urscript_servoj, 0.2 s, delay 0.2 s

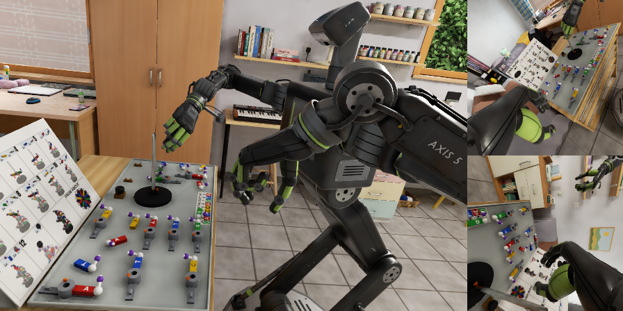R joints 102 67 -101 130 69 -35 -26, 459 -151 226, 68 -2 -73, 5 100 2, 37, tips 15 21 124, 23 73 125, 6 73 125, -10 41 66, -22 39 60. L joints 99 89 -71 118 112 -78 -12, 364 327 310, 0 0 -100, -70 71 -1, 31, tips 15 -24 125, 24 -70 126, 6 -70 125, -10 -40 66, -21 -39 59. Torso joints 389. Base. Camera 558 697 547, -32 -87 -37, -95 30 11
servoj([1.7722, 1.1731, -1.7639, 2.2728, 1.2017, -0.6137, -0.4536]) # right
rq_move(157) # right
set_thumb([0.015, 0.021, 0.124]) # right
set_index([0.023, 0.073, 0.125]) # right
set_middle([0.006, 0.073, 0.125]) # right
set_ring([-0.010, 0.041, 0.066]) # right
set_little([-0.022, 0.039, 0.060]) # right
servoj([1.7321, 1.5453, -1.2357, 2.0510, 1.9578, -1.3676, -0.2110]) # left
rq_move(173) # left
set_thumb([0.015, -0.024, 0.125]) # left
set_index([0.024, -0.070, 0.126]) # left
set_middle([0.006, -0.070, 0.125]) # left
set_ring([-0.010, -0.040, 0.066]) # left
set_little([-0.021, -0.039, 0.059]) # left
set_torso([0.389])
set_base([0.000, 0.000, 0.0000])

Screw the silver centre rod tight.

servoj([1.7664, 1.0876, -1.5662, 1.9269, 2.0134, -0.9547, -1.1297]) # right
set_little([-0.021, 0.039, 0.060]) # right
servoj([1.7350, 1.5425, -1.2326, 2.0478, 1.9595, -1.3733, -0.2092]) # left
set_index([0.024, -0.070, 0.125]) # left
set_middle([0.006, -0.071, 0.125]) # left
set_little([-0.022, -0.039, 0.058]) # left
set_torso([0.387])
set_base([0.000, 0.000, 0.0002])
